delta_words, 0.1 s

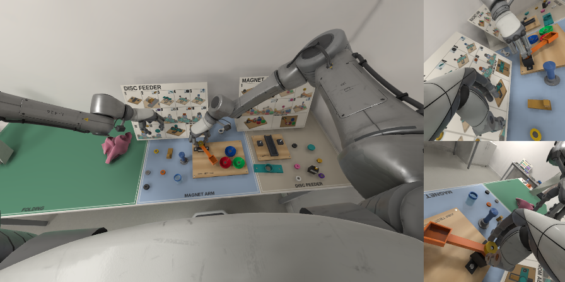R -57 613 386, -1 100 0, -94 0 -34, 22, tips 15 31 134, 26 69 136, 7 69 135, -11 44 70. L -281 561 427, 1 100 0, -81 1 -58, 41, tips 14 -22 134, 25 -79 136, 7 -80 135, -11 -43 71. Base. Head -5 57. Camera 694, 0 84 54, 100 0 0

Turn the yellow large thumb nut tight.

R left 1 cw 10 close 16t503525492i498487495m499491496r500500497 L right 0 close 1t500500500i500500500r500500500 B500500500
